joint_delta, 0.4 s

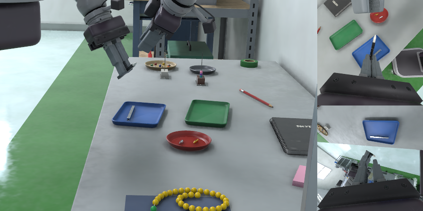R joints 12 42 18 99 65 48 160, 467 -122 995, 9 67 -73, -73 -46 -51, 19. L joints -14 43 39 73 74 33 20, 481 -38 916, 8 -56 -82, -95 22 -24, 6. Torso joints 806. Camera -375 -872 1201, 73 61 -30, 65 -76 3

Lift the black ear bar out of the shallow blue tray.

R464504515502564501483500 L568471545523601606480494
